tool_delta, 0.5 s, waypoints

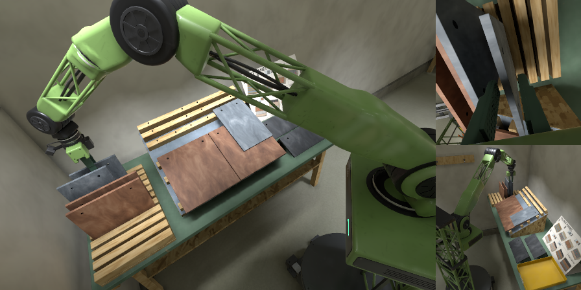R -545 508 528, 0 100 0, -52 0 86, 27. Camera 712, -10 65 75, 99 15 0

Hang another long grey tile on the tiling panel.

R500500501500500500473
